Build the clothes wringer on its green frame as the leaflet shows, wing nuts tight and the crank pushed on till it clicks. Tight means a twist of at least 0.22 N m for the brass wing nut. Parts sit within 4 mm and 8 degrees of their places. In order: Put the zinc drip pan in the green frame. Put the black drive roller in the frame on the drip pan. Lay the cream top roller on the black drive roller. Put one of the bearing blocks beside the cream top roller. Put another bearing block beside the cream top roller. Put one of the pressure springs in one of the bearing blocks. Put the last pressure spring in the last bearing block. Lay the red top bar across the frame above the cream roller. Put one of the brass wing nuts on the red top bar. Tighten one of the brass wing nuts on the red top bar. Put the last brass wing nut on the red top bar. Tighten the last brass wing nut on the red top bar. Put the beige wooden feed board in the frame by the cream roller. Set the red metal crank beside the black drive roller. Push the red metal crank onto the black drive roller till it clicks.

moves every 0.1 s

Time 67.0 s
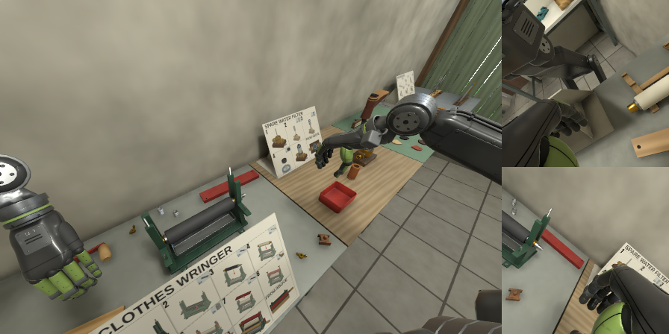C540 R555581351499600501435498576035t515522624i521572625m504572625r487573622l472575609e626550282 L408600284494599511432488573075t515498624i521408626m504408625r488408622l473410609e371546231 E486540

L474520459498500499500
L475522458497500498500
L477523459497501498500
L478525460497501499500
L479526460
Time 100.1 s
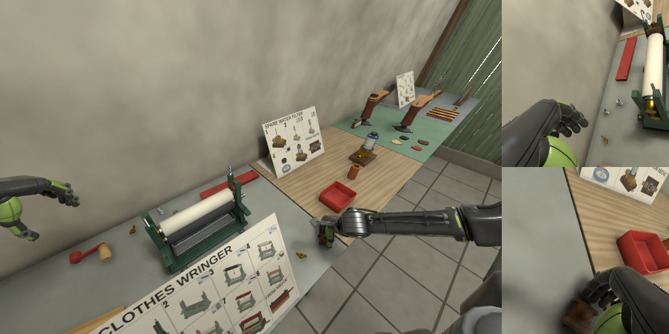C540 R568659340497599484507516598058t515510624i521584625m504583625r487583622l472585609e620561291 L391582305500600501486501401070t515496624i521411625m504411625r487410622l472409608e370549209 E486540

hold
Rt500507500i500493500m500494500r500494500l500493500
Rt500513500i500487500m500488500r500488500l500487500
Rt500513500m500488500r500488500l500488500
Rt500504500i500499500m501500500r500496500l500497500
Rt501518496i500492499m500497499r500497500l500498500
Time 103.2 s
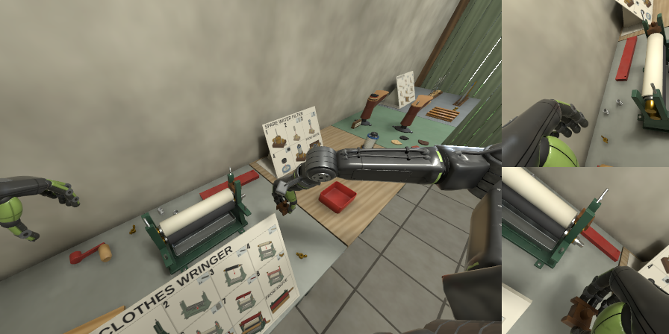C540 R523611340511599487439517577030t515526624i521571626m504572625r487565622l472567609e606546307 L391582305500600501486501401070t515496624i521411625m504411625r487410622l472409608e370549208 E486540

R462473498500480501500t500504499i500496499m500498499
R462474498499481501500m500499500
R462475498499481500500t500506499i500495499
R463476497500481500500t501509498i500494499m500498500
R462477496500481501500t501510498m500497499
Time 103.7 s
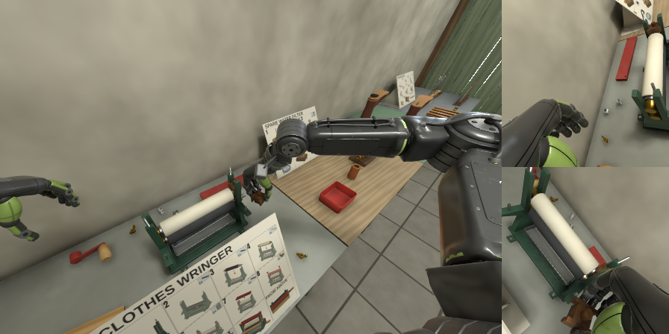C540 R503598338516598491415518550031t515526624i521571626m504572625r487565622l472567609e591538317 L391582305501600501486501401070t515496624i521411625m504411625r487410622l472409608e370549208 E486540

R462478496500481501500
R462479496500481501500t501508498e466492513
R461480495500480501500
R460480494500480501500t501507499
R460482493499481500500
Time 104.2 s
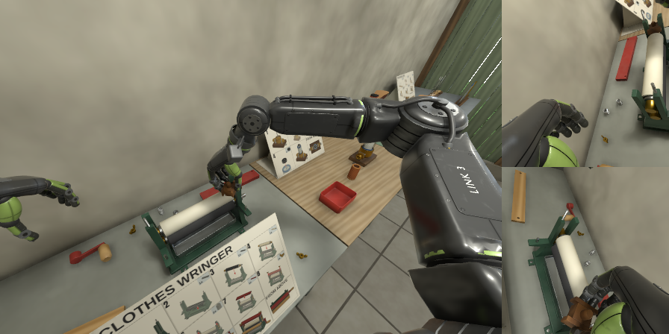C540 R484588336517598497403517519030t515526624i521571626m504572625r487565622l472567609e572535323 L391582305501600501486501401070t515496624i521411625m504411625r487410622l472409608e370549208 E486540

R460483493500481500500t501509499
R459484492500481501500t501508498e455498505
R458485491500481501500t501506498i500496499
R456486490500481501500t500505499m500499500
R454490488500481501500t500504499i500497499
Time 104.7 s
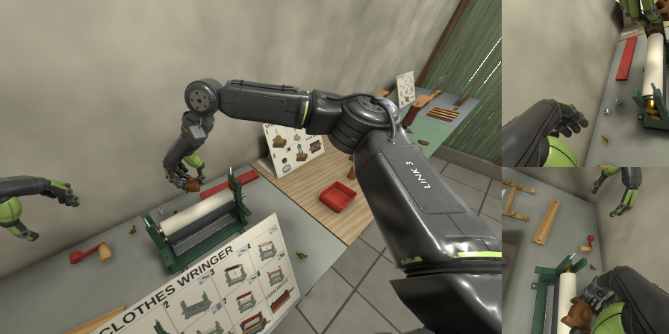C540 R458580331517599503403517481031t516526624i521571626m504572625r487565622l472567609e547535325 L391582305501600501486501401070t515496624i521411625m504411625r487410622l472409608e370549208 E486540

R453492486500481501500t500508498i500494499m500498499
R452496484500481501500t501512497i499493499m500497499e441507487
R452502482500481501500t501513497i499492499m500496499e439508481
R459511482500483501500t501514497i499491498e447511479
R468519482500485501500t501512497
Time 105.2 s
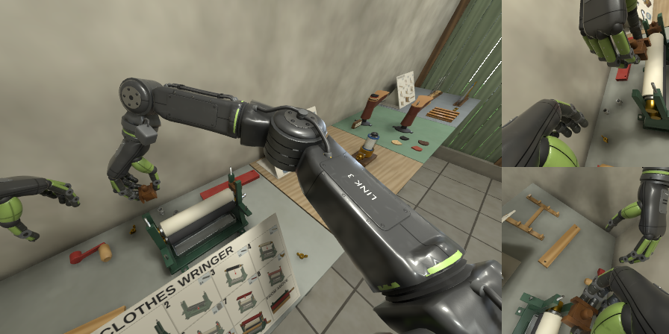C540 R433580322514599508416516448030t515527624i521571626m504572625r487565622l472567609e517539316 L392582305501600501486501401070t515496624i521411625m504411625r487410622l472409608e371549208 E486540

R481523488500489501500t501510497i500493498
R492522493500492501500t501509498i500494499m500497499
R499514497501495501500t501508498
Rt501510498i500492499
Rt501511497m500496499
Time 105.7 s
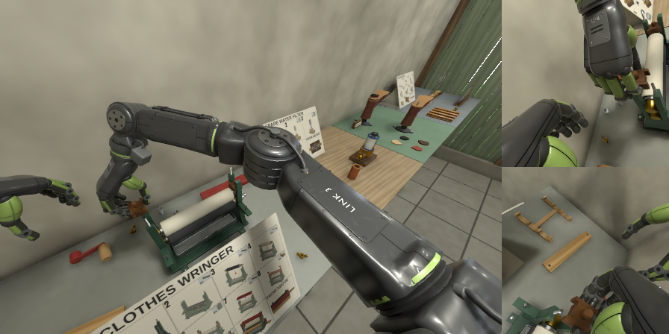C540 R427590319512599510424516437030t516527624i521571626m504572625r487565622l472567609e509545312 L392582305501600501486501401070t515496624i521411625m504411625r487410622l472409608e371549209 E486540

hold
R501498499t501510498i500493498m500497499
Rt500508498
R502499499499500501500i500494499
R503499500498501502500t500510498i500493499
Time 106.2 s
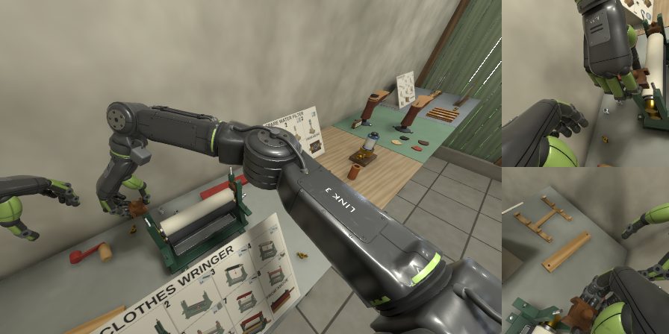C540 R427590319512599510423515438030t515526624i521571625m504572625r487565622l472567609e510545313 L392582305501600501486501401070t515496624i521411625m504411625r487410622l472409608e371549209 E486540

R503500501497501502500t501513497i499492498m500496499
R503500500497500503500
R503500499497500503500t501512497
R503500500497500503500i500492499
R503503501498500502500
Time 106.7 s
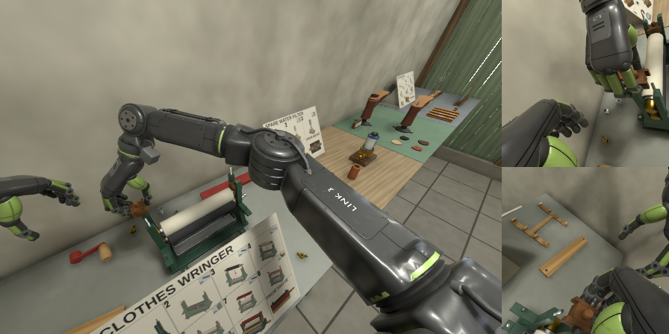C540 R427590319507600504422508437030t515527624i520571625m504572625r487565622l472567609e512547315 L392582305501600501486501401070t515496624i521411625m504411625r487410622l472409608e371549209 E486540

R503508500498500501500
R502512499
R502514499t501510498i500493499
R502513498t501509498m501497499
R502511498t501508499i500494499
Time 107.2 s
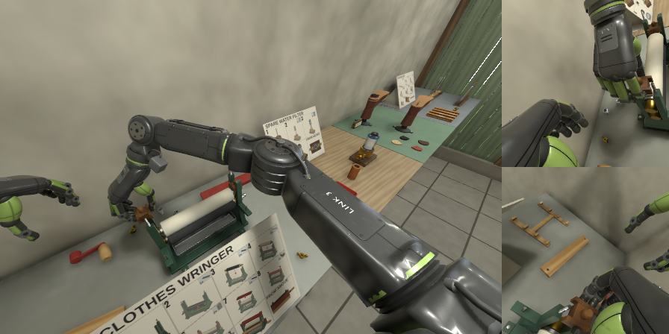C540 R427596320506600502422506437030t515527624i521571626m504572625r487565622l472567609e513552315 L392582305501600501486501401070t515496624i521411625m504411625r487410622l472409608e371549209 E486540

R501509499t500507499i500495499m500498500e499505499
R502509499t500506499i500496499e499503499
R502510499t500505499
R502512499t500503499i500497499
R501517499t500502499m500498499
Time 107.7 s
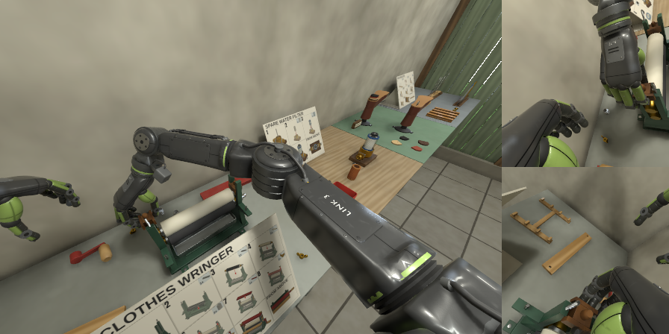C540 R427604320506600502422506437031t515526624i521571626m504572625r487565622l472567609e513555315 L392582305501600501486501401070t515496624i521411625m504411625r487410622l472409608e371549208 E486540

R501523499m500499500
R502523499t501506499i500496499
R502516499t501511498i500494499m500498499r500499500
R502508499t502516496i499491498m500496498
Rt502516496m500495499
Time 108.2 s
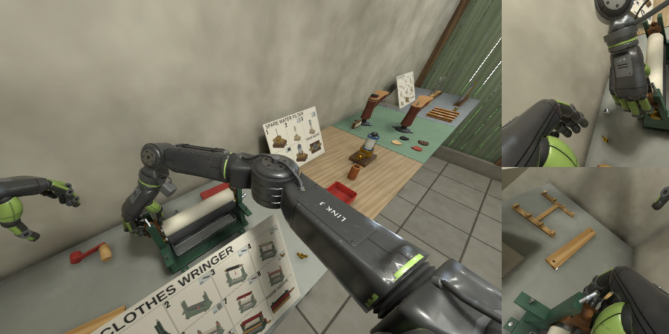C540 R427614320506600502422506437030t515526624i521571625m504572625r487565622l472567609e513561315 L392582305501600501486501401070t515496624i521411625m504411625r487410622l472409608e371549208 E486540

Rt501514496
R502498499t501513497
Rt501512498i500492499m501496499
Rt501510498i500493499
Rt501509498i500494499m500497499
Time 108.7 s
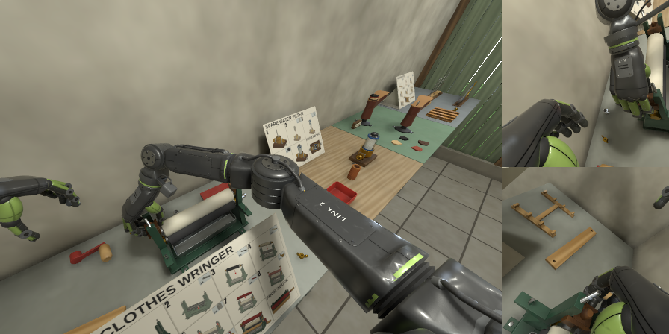C540 R427614320506600502422506437030t515527624i521571626m504572626r487565622l472567609e513561315 L392582305501600501486501401070t515496624i521411625m504411625r487410622l472409608e371549208 E486540

R503498498t500506498i500495499m500498499
Rt500505499i500496499
Rt500504499i500497499
Ri500496499
Rt501508498i500495499
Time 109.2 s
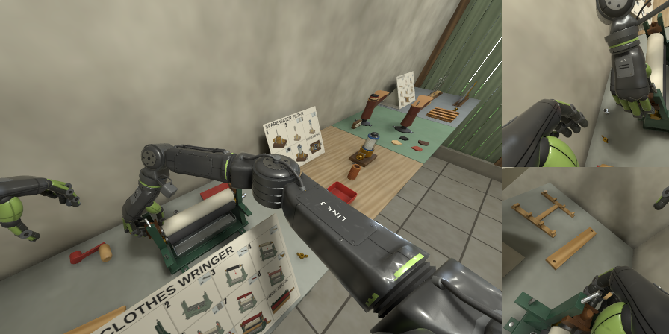C540 R428614319506600502422506437031t515526624i521571625m504572625r487565622l472567609e513561315 L392582305501600501486501401070t515496624i521411625m504411625r487410622l472409608e371549208 E486540

Rt501507499
Rt500502500i500499500m500499500r501500500
R502499499t500498500i500501500m500501500r500501500l500501500
Rt500497500i500504500m500503500r500503500l500504500
Rt500495500i500505500m500505500r499505500l500506500
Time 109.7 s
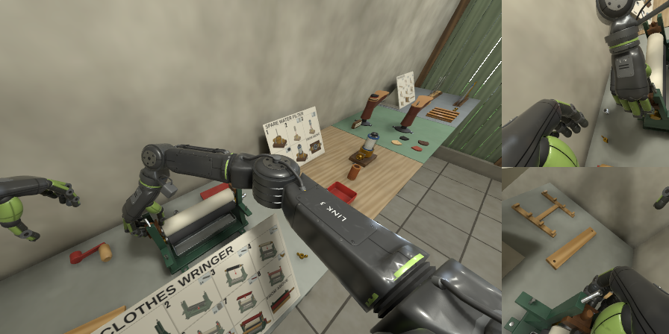C540 R428614320506600502422506437033t515524624i521572626m504573625r487566622l472568609e513561315 L392582305501600501486501401070t515496624i521411625m504411625r487410622l472409608e371549208 E486540

R502498499t500490500i500508500m500508500r500513500l500513500
Ri500505500m500504500r500512500l500511500
Ri500502500m500502500
Rt500498500
hold
R501497499
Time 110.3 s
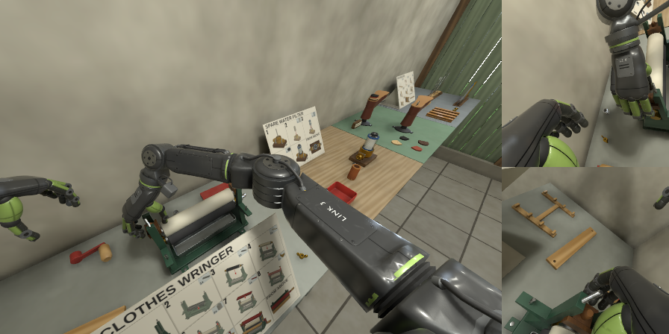C540 R428614320506600502422506437050t515514624i521579626m504579625r487580622l472582609e513561315 L392582305501600501486501401070t515496624i521411625m504411625r487410622l472409608e371549208 E486540

R501488499
R502478499
R502467499e500482500
R502461499e498479500
R501464499e497480497
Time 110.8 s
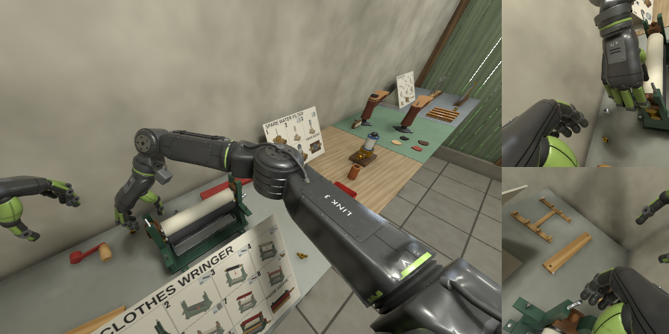C540 R428604320506600502422506437050t515514624i521579626m504579625r487580622l472582609e514554316 L392582305501600501486501401070t515496624i521411625m504411625r487410622l472409608e371549208 E486540

R501472499e496486498
R501484499 Le500500500
R502494499
hold
hold
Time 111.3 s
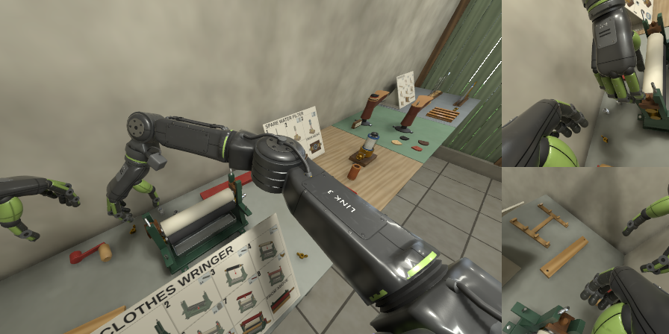C540 R428594320506600502422506437050t515514624i521579626m504579625r487580622l472582609e513550315 L392582305501600501486501401070t515496624i521411625m504411625r487410622l472409608e371549208 E486540

hold
Lt500502500i499498500m500505499r500501500
Lt500507500i498492500m500522491r500516497l501507502
Lt500512500i496487500m501541469r501541479l504532499
Lt500513499i495487498m502538455r502546455l508551478
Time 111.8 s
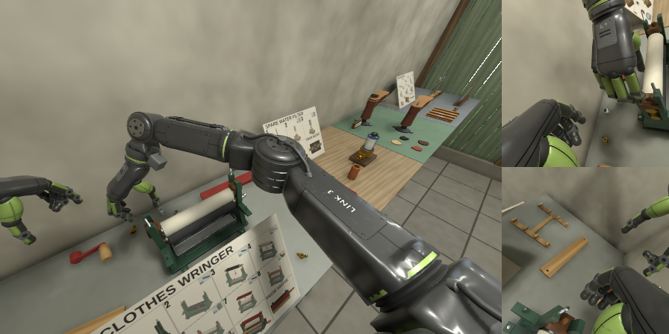C540 R428595320506600502422506437050t515514624i521579626m504579625r487580622l472582609e513550315 L392582305501600501486501401069t515503625i519402625m505436614r487430616l473420611e371549208 E486540

Lt500509498m502521461r502529452l506543454
Lr502510471l503518455
Lr501501491
Lt500501500m500500498r500500498l500499493
Lr500499496l500499497
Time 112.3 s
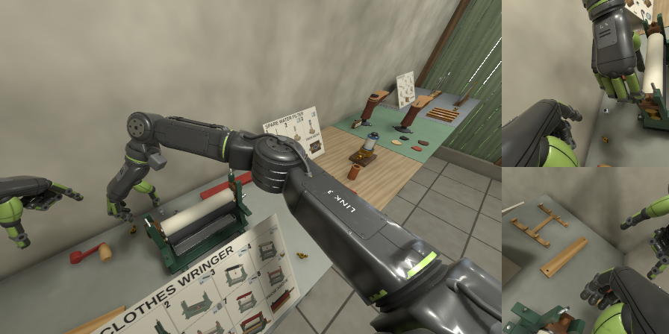C540 R428595320506600502422506437050t515514624i521579626m504579625r487580622l472582609e513550315 L392582305501600501486501401072t515512623i515395624m506457575r490460570l479462561e371549208 E486540

hold
Lr500500498
Lr500500499
R505492502501502501500 L502502504500501500500t500490502i500516502
R512479507501506501500 L504512514501503501500t500489502i500518502
R519467513501510502500e524480510 L506521525502506503500t500487501i500515501
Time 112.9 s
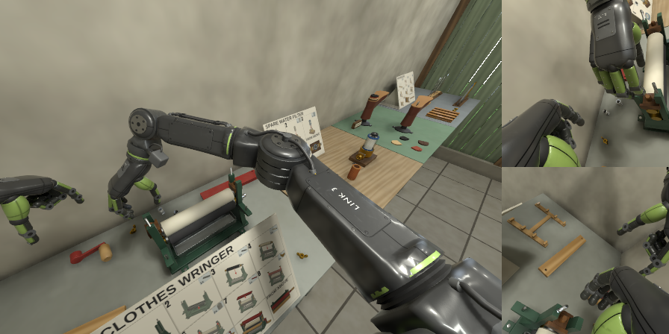C540 R429593321506600503421506439050t515514624i521579626m504579625r487580622l472582609e517548317 L392583306501600501485501401062t515507624i515404625m506456574r490460567l479461560e371549211 E486540

R525459517501512502500e530476510 L507527532502509504500t500490500i500511500
R528455519501514502500 L508530536503511504500t500491500i500511500
R530456519501516502500 L507530537504512505500t500491500i500505500
R533460520501518502500 L507531536504512506500t500491500i500505500e505501537
R537463519501518502500 L507530536504513506500t500492500
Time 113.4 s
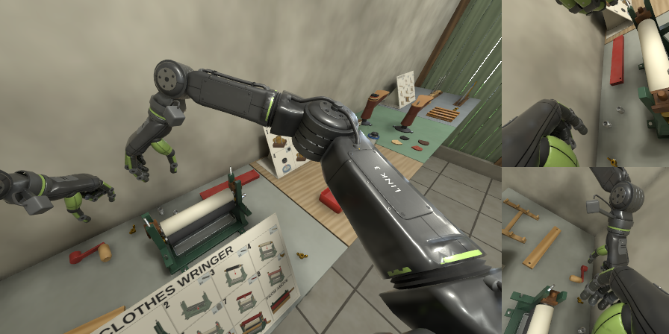C540 R444569332502600504406503465050t515514624i521579626m504579625r487580622l472582609e535535322 L394601327492599506465503406036t515489625i515421626m506456574r490460567l479461560e371549228 E486540

R540469519501519502500e542481502 L507530537504513506500t500500499i500506499r500500499
R543475518501519502500 L508531537504514505500t501484498i502520496m500500498r500500497l500500498
R545482516501519501500 L508531537505514506500t500498500i500503500m499500500r500500499l501500500
R546490514501519501500 L507532536505513506500t500499500i500494501m500500501r500500501l500500501
R547495512501519501500e546496494 L507532535504513506500m500500501l500500501
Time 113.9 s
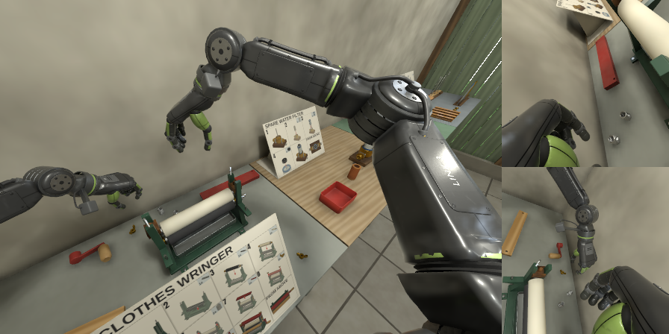C540 R465558342500600505400500500050t515514624i521579626m504579625r487580622l472582609e560528323 L396619347483597515442503418024t515481624i516429625m506457574r490460565l479461559e376555249 E486540

R548500510500519502500e546498491 L507533534504513505500i499494500
R549504508500519501500e547501488 L506533533504512505500
R549508506500518501500e544505487 L505536531504511505500
R549510505500518501500e543507485 L505534526504510504500
R550513504500519501500e542509482 L504530516503507503500
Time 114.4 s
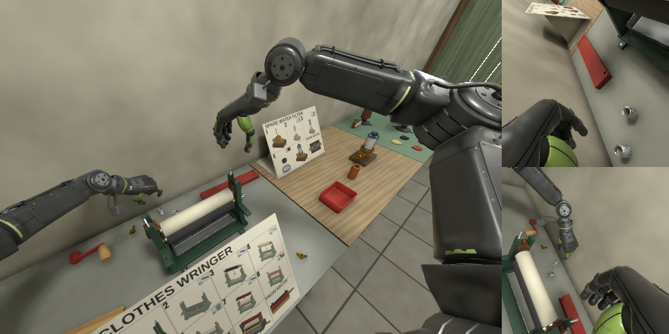C540 R491562347499600505406497534050t515514624i521579626m504579625r487580622l472582609e585529316 L397638365479595524426500433028t515483624i515423625m506457574r490460566l479461560e389570267 E486540

R551514502500519501500e542511479 L502520507502504502500
R551516500500518501500e539514478 L501508501
R552516499499518501500e537515476
R553518499499517500500e536516473
R552517499499515500500
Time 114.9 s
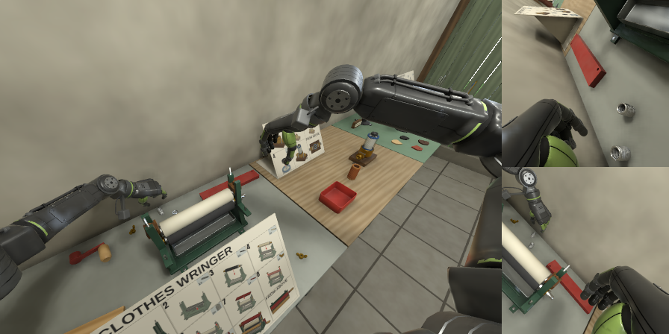C540 R518571349498600505423495564050t515514624i521579626m504579625r487580622l472582609e608536303 L397644367478594526424500435028t515483624i515423625m506457574r490460566l479461560e393574270 E486540

R552517498499513500500
R553516498499510500500
R553514497499506500500
R548510498498502500500
R539506499
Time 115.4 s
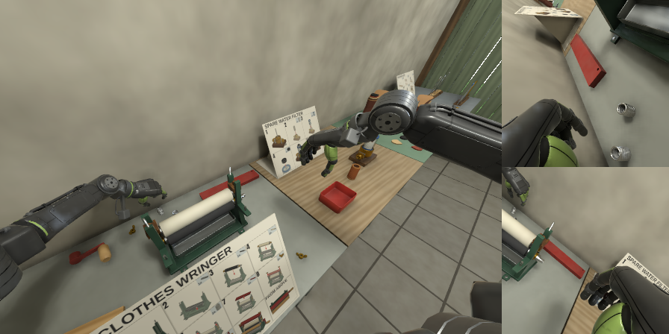C540 R544579350497600503434496575050t515514624i521579626m504579625r487580622l472582609e623547286 L397644367478594526424500435028t515483624i515423625m506457574r490460566l479461560e393574270 E486540

R527503500499500499500
R512500499
hold
R498498499
hold
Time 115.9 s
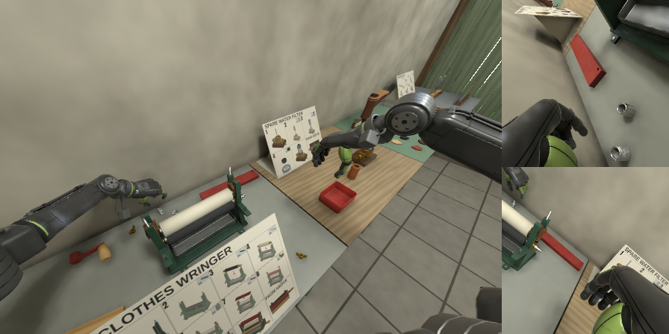C540 R553581351498600502434497575050t515514624i521579626m504579625r487580622l472582609e625549282 L397644367478594526424500435028t515483624i515423625m506457574r490460566l479461560e393575270 E486540

hold
hold
R498498498 L499498498
hold
R498498499
hold
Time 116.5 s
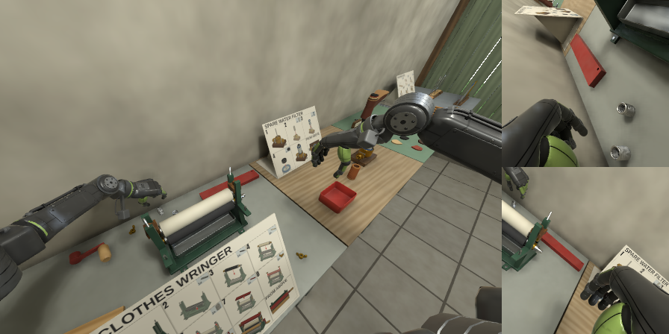C540 R553581350498600502434497575050t515514624i521579626m504579625r487580622l472582609e625549282 L397644367478594526424500435028t515483624i515423625m506457574r490460566l479461560e393574270 E486540

hold
L498510499
L497522499501500499500
L498528499
L499526499
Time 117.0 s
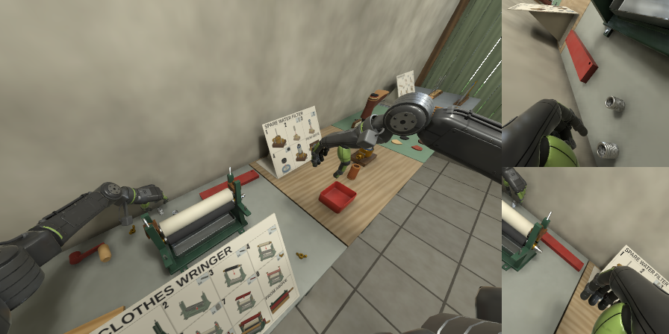C540 R553581351498600502434497575050t515514624i521579626m504579625r487580622l472582609e625549282 L396652367478594527424501435029t515483624i515423625m506457574r490460566l479461560e397580271 E486540

L500521499
L500515498
L500507498
L500501498
hold
hold
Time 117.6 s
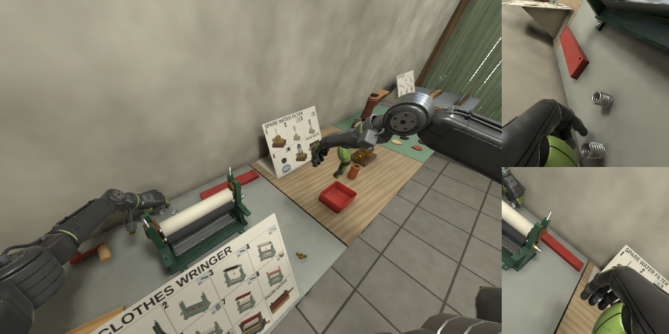C540 R552581350498600502434497575050t515514624i521579626m504579625r487580622l472582609e625549282 L396660367478594527424501435029t515483624i515423625m506457574r490460566l478461560e402585274 E486540

Lt500494500i500505500
hold
Li500505500
Lt500496500i500504500
Lt500496500i500504500
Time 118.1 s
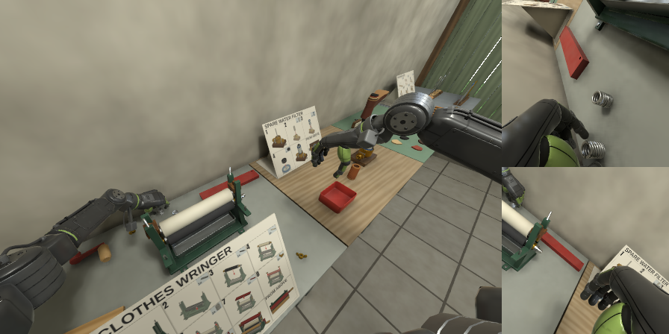C540 R553581350498600502434497575050t515514624i521579626m504579625r487580622l472582609e625549282 L396660367478594527424501435019t515477624i515429625m506457574r490460566l478461560e402585274 E486540

Li500504500
Lt500496500i500505500
Lt500496500i500505500
Lt499496500i500505500
Lt499496500i500505500
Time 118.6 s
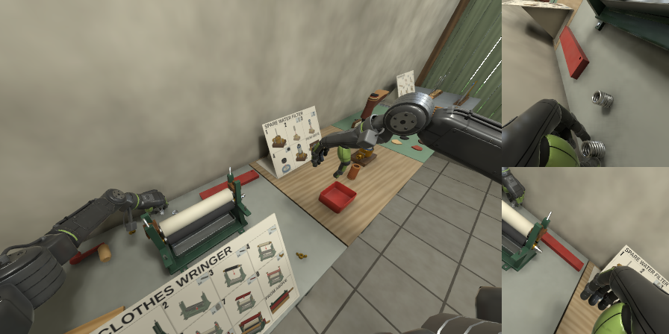C540 R552581350498600502434497575050t515514624i521579626m504579625r487580622l472582609e625549282 L396660367478594527424501435010t515471624i515435625m506457574r490460566l479461560e402585274 E486540

Lt499496500i500505500
Lt500498499i500503499
Lt501494498i501507498m500500498r500500498l500500499
Lt502489496i502511496m500500497r500500497l501500497
Lt502487496i502511496m500500497
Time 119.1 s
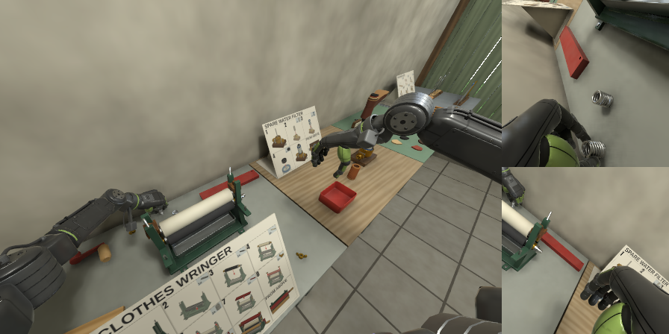C540 R552581350498600502434497575050t515514624i521579626m504579625r487580622l472582609e625549282 L396660367478594527424501435007t515470624i515438625m506456572r490460564l479461558e402585274 E486540

Li502512496m500500497r500500497l501499497
Lt501487497m500500497r500500497
Lm500500497r500500497l500500498
Li502512496m500500497r500500497l500500498
L500496498t501487496i502513496m500500497l500500498
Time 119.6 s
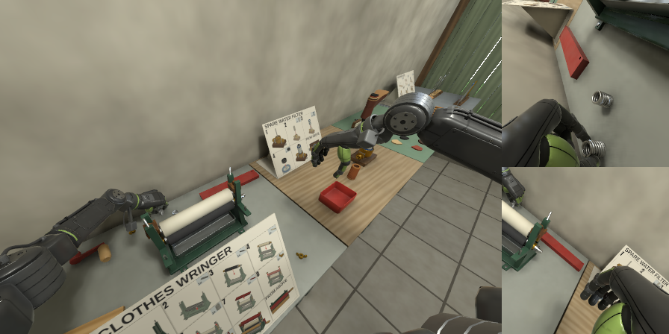C540 R552581350498600502434497575050t515514624i521579626m504579625r487580622l472582609e625549282 L396660367478594527424501435007t516469624i516438625m506456567r490460560l479460554e402585274 E486540

L500487498m500500497r500499497l500499498
L500475498m500500497l500499498
L501463493
L505455487501500499500m500499498r499499498l500499498e468471482
L510451483e469466480
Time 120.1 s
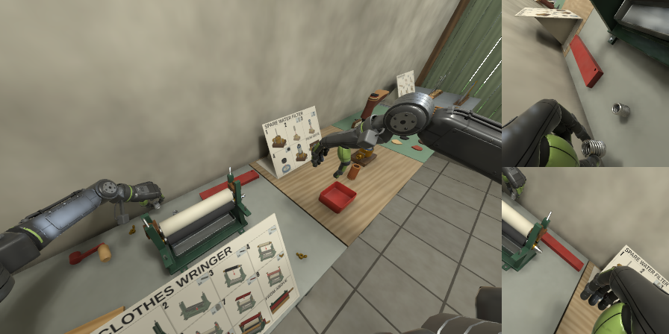C540 R553581350498600502434497575050t515514624i521579626m504579625r487580622l472582609e625549282 L398643364479594528424502435007t516469624i516437625m506456564r490458557l478459551e391576267 E486540

L515451482501500498500e475468482
L520452483r500498499
L524453484
L528455486500499499500
L531457488
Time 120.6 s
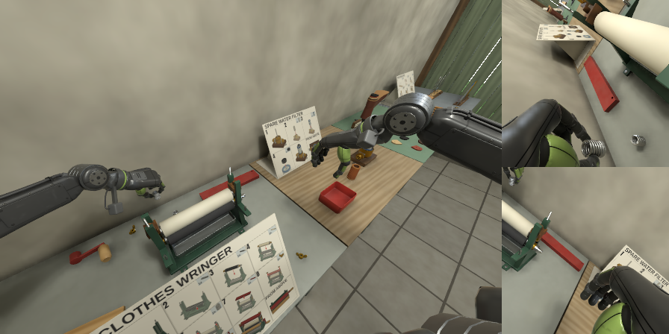C540 R553581351498600502434497575050t515514624i521579626m504579625r487580622l472582609e625549283 L409621358480594529424505435007t516469624i516437625m506455563r490457556l478458551e381559259 E486540

Re500500500 L534459490e500475502
L536461492e504475506
L539464494
L541466495
L543468497
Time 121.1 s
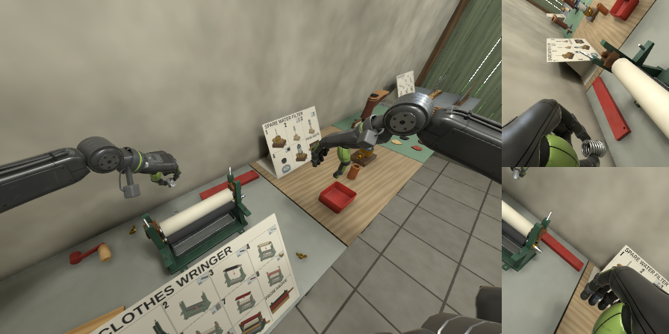C540 R552581351498600502434497575050t515514624i521579626m504579625r487580622l472582609e625549283 L432599355481594529424505435007t516469624i516437625m506455563r490457556l478458551e383547262 E486540

L544470499
L546474501e521482521
L547477502e526482524
L549481504500501501500e529486525
L549486507e534489527
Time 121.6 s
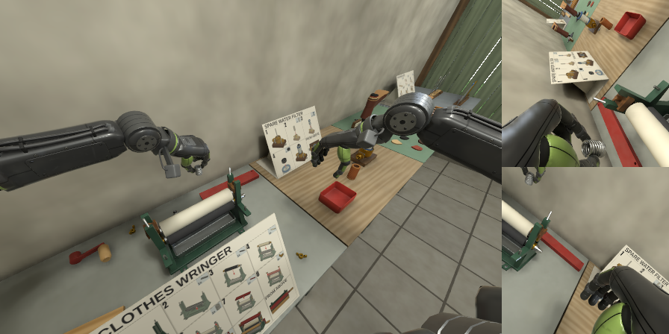C540 R552581351498600502434497575050t515514624i521579626m504579625r487580622l472582609e625549283 L455588358481594529424504435007t516469624i516437625m506455563r490457556l478458551e394537273 E486540

L550493509499500501500
L548500510499500501500
L541509511
L532516510500501501500
L520520507
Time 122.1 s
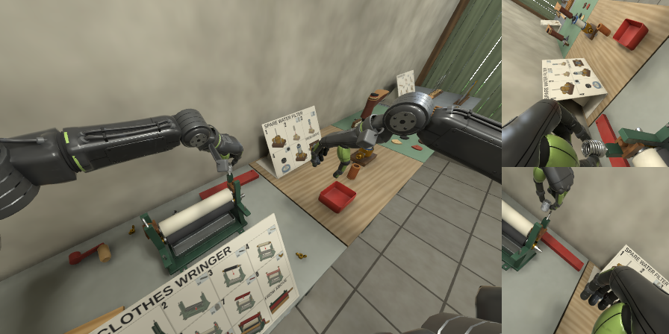C540 R552581350498600502434497575050t515514624i521579626m504579625r487580622l472582609e624549282 L480592365479594527423501436007t516469624i516437625m506455563r490457556l478458551e412537286 E486540

L511520504e515510509
L504512502
L500503499500500500500
hold
hold
hold
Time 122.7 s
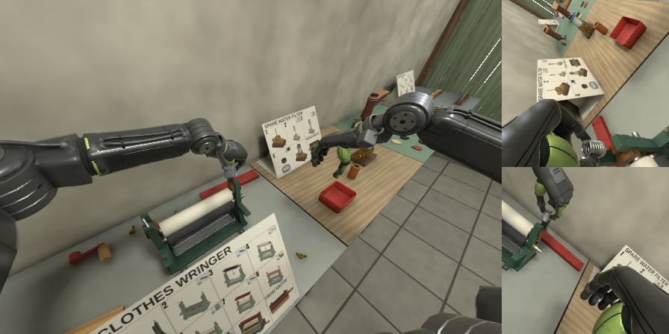C540 R552581350498600502434497575050t515514624i521579626m504579625r487580622l472582609e625549282 L482597366479594527423501436007t516469624i516437625m506455563r490457556l478458551e416540289 E486540

hold
L499499499
L498499500
hold
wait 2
L499499497499500499500
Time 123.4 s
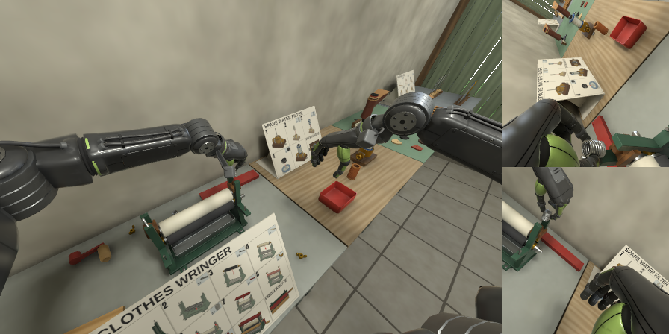C540 R552581350498600502434497575050t515514624i521579626m504579625r487580622l472582609e625549282 L481597366479594527423501436007t516469624i516437625m506455563r490457556l478458551e416540289 E486540

L498500496498500498500
L498500497499500498500
L499500498
L500502498
L500505498
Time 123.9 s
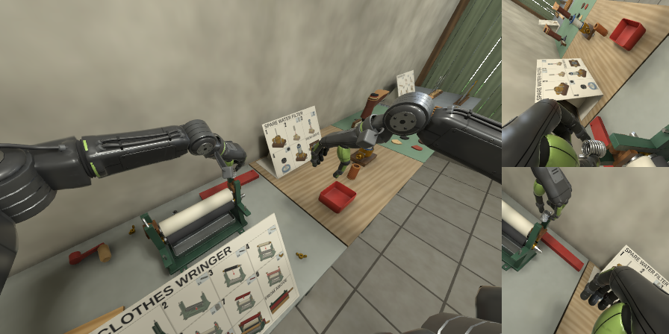C540 R552581350498600502434497575050t515514624i521579626m504579625r487580622l472582609e625549282 L481598366481595526423502436007t516469624i516437625m506455563r490457556l478458551e415541288 E486540

L499507498
L499508499
L499507499
L499507498
L499507498
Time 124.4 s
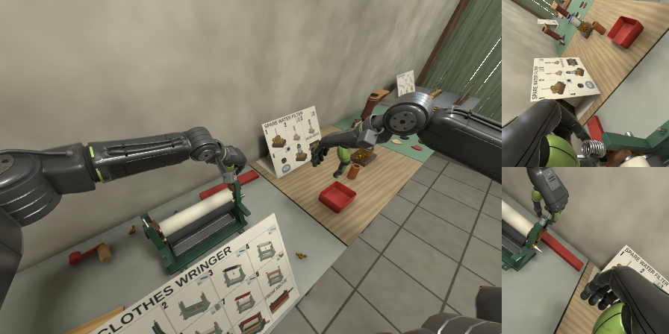C540 R552581350498600502434497575050t515514624i521579626m504579625r487580622l472582609e625549282 L481603366481595526423502436007t516469624i516437625m506455563r490457556l478458551e415544289 E486540

L499507499
L499507499
L499507498
hold
hold
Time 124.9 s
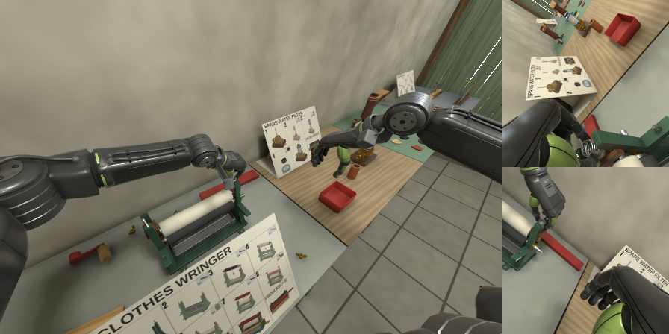C540 R552581350498600502434497575050t515514624i521579626m504579625r487580622l472582609e625549282 L481607366481595526423502436007t515469624i516438625m506455563r490457556l478458551e415546289 E486540

L500498498
hold
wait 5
Lt501493498i501507498
Lt501500500i500501500
Lt500502500i500498500
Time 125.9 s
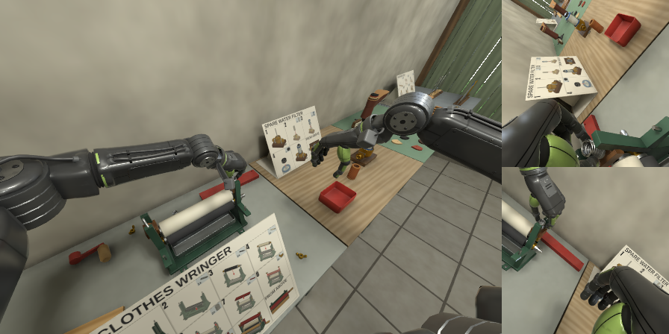C540 R552581350498600502434497575050t515514624i521579626m504579625r487580622l472582609e625549282 L481607366481595526423502436009t515470624i515437625m506455563r490457556l478458551e415546289 E486540

Lt500504500i500496500
Lt500508500i500492500m500500502r500501502l500501501
Lt500508500i500492500m500501505r500504504l501502505
Lt500505500i500495500m500500506r500501505l500501504
Lm500500506r500501503l501502504
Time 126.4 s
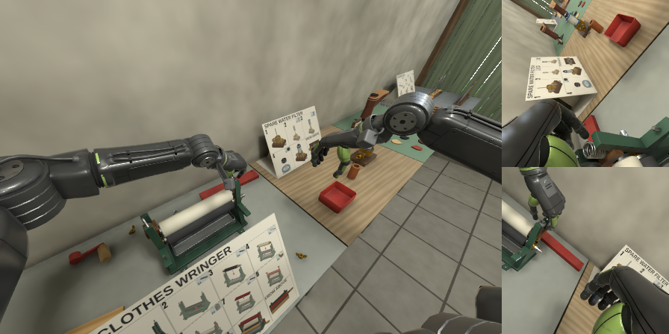C540 R552581350498600502434497575050t515514624i521579626m504579625r487580622l472582609e625549282 L481607366481595526423502436021t515478624i515428625m506456568r490459559l478460554e415546289 E486540

L499494498m500500506r500499504l500501504
L499486498l501501504
L499480499r500499503e501490499
L499478499m500500501r500500502e502488499
L500483498l500500501
